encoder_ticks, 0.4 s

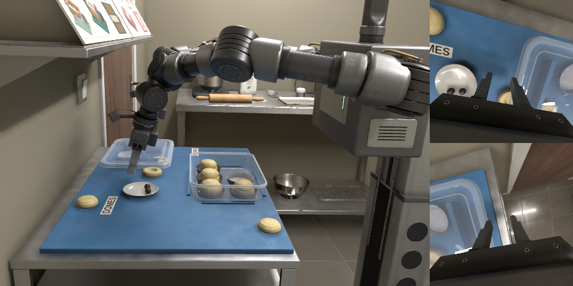R joints 97 30 -106 66 -69 1 -53, 693 -320 49, 26 0 -97, 0 -100 1, 39. L joints 101 -11 -126 49 -59 19 -23, 693 19 50, 26 0 -97, 1 -100 0, 40. Torso joints 740. Base. Camera 531 1061 430, -6 -96 -28, -100 5 4
3147,2389,846,2802,1262,2058,1447,39,3198,1924,612,2606,1371,2266,1785,40,740,0,0,2048

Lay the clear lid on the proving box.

3169,2387,855,2815,1239,2065,1459,40,3211,1923,647,2599,1334,2262,1760,40,741,0,0,2048
